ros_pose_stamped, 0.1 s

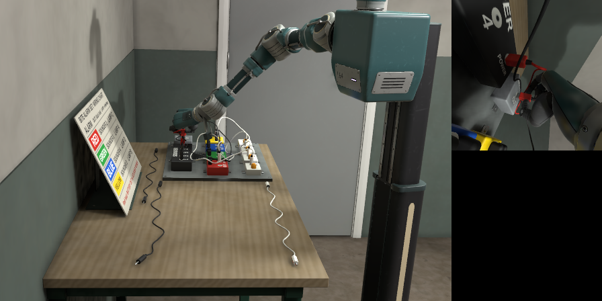R 398 -710 57, -13 -78 -62, 98 -18 2, 4, tips 17 33 106, 18 60 108, 6 45 63, -10 43 57, -22 41 52. Base. Camera 774 1261 591, -26 -92 -29, -97 26 3
pose: {position: {x: 0.3981, y: -0.7104, z: 0.0565}, orientation: {x: 0.694, y: 0.571, z: -0.331, w: 0.287}}
gripper: {position: 0.0044}
thumb: {thumb_x: 0.0173, thumb_y: 0.0330, thumb_z: 0.1060}
index: {index_x: 0.0181, index_y: 0.0598, index_z: 0.1080}
middle: {middle_x: 0.0063, middle_y: 0.0449, middle_z: 0.0632}
ring: {ring_x: -0.0098, ring_y: 0.0429, ring_z: 0.0567}
little: {little_x: -0.0220, little_y: 0.0415, little_z: 0.0516}
base: {forward: 0.0000, left: 0.0000, turn_left: 0.000}

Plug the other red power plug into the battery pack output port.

pose: {position: {x: 0.3979, y: -0.7101, z: 0.0551}, orientation: {x: 0.694, y: 0.572, z: -0.331, w: 0.286}}
gripper: {position: 0.0005}
thumb: {thumb_x: 0.0180, thumb_y: 0.0388, thumb_z: 0.1031}
index: {index_x: 0.0191, index_y: 0.0529, index_z: 0.1049}
middle: {middle_x: 0.0063, middle_y: 0.0450, middle_z: 0.0632}
ring: {ring_x: -0.0108, ring_y: 0.0429, ring_z: 0.0558}
little: {little_x: -0.0217, little_y: 0.0415, little_z: 0.0515}
base: {forward: -0.0002, left: 0.0001, turn_left: 0.000}
